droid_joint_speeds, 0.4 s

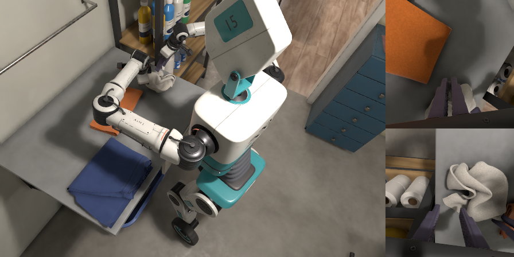R joints 98 37 -101 95 -96 66 49, 569 -137 226, 32 15 -94, -21 98 8, 45. L joints 93 20 -97 87 -98 63 -51, 563 -2 215, 30 -25 -92, 80 -45 39, 8. Torso joints 334. Base. Camera -154 582 1201, 29 -47 -83, -73 -67 12

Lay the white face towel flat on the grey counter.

[-0.05, -0.01, -0.02, -0.01, -0.04, -0.04, 0.01, 0.65, 0.00, 0.00, 0.00, 0.00, 0.00, 0.00, 0.00, 0.96, 0.000, 0.000, 0.000, 0.000]
